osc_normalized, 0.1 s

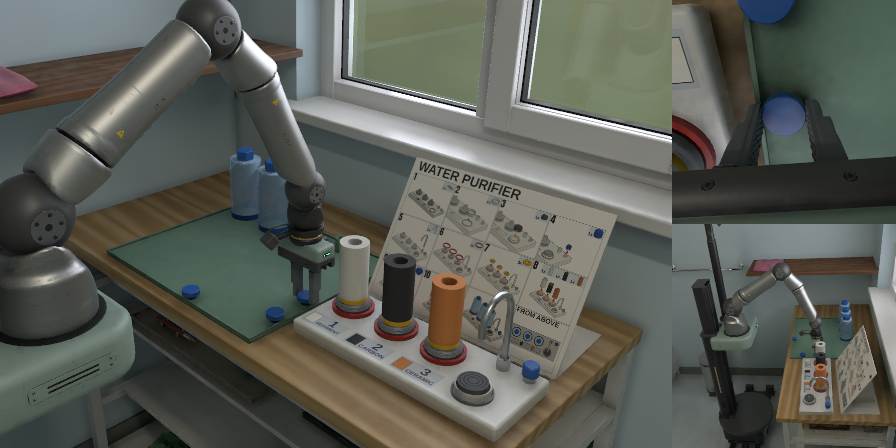R 536 -35 31, 1 0 -100, -1 100 0, 34. Base. Camera -341 -938 765, 66 62 -42, 69 -72 2

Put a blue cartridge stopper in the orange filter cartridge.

[0.000, 0.000, 0.043, 0.000, 0.000, 0.000, 0.44, 0.000, 0.000, 0.000]
